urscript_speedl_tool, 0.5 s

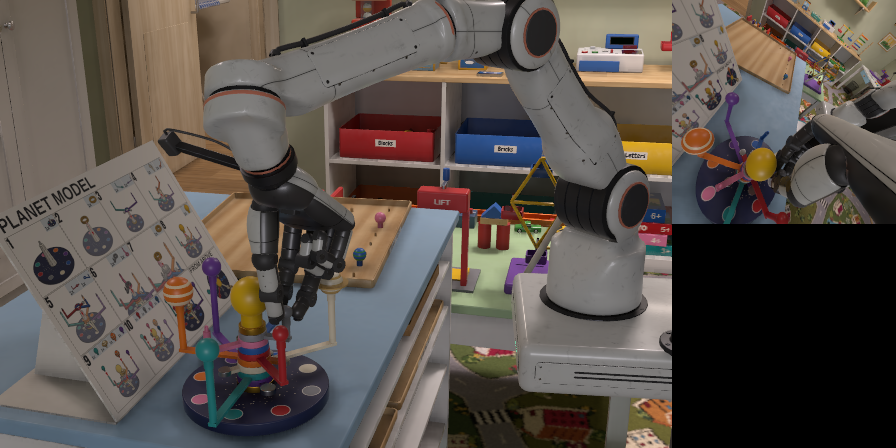R -77 449 970, -8 98 -16, 48 18 86, 7, tips 22 51 177, 34 77 178, 8 82 178, -15 61 79, -31 60 72. Base. Camera 590, -1 33 94, 100 2 0

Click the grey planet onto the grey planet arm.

speedl(in_tool([0.000, 0.001, -0.001, 0.00, 0.00, 0.00]), a=5)
rq_move(222)
set_thumb([0.000, -0.023, 0.002])
set_index([0.001, 0.020, 0.003])
set_middle([0.000, 0.018, 0.002])
set_ring([0.001, -0.001, 0.003])
set_little([0.000, 0.000, 0.000])
set_base([0.000, 0.000, 0.000])
